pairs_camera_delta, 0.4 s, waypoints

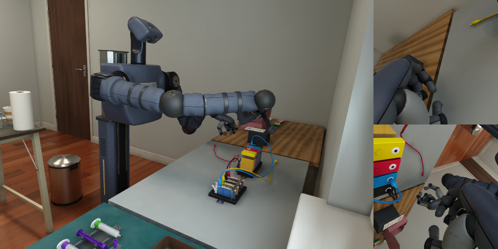R 282 -23 1058, 50 4 86, -81 36 46, 6, tips 18 32 107, 18 63 108, 6 44 75, -10 40 66, -21 39 59. L 223 59 1337, 12 93 36, -99 13 -1, 6, tips 18 -32 106, 18 -62 108, 7 -44 74, -10 -41 66, -21 -39 60. Base. Camera 469, 6 -97 -25

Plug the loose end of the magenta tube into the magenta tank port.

R: position x=+0 y=+0 z=-1 rotation rx=+0.1 ry=-0.1 rz=+0.1 grip=+1 thumb thumb_x=+0 thumb_y=+0 thumb_z=+0 index index_x=+0 index_y=+0 index_z=+0 middle middle_x=+0 middle_y=+0 middle_z=+0 ring ring_x=+0 ring_y=+0 ring_z=+0 little little_x=+0 little_y=+0 little_z=+0 | L: position x=-55 y=+42 z=+55 rotation rx=+15.5 ry=+6.4 rz=+9.6 grip=+1 thumb thumb_x=+0 thumb_y=+0 thumb_z=+0 index index_x=+0 index_y=+0 index_z=+0 middle middle_x=+0 middle_y=+0 middle_z=-1 ring ring_x=+0 ring_y=+0 ring_z=+0 little little_x=+1 little_y=+0 little_z=+0
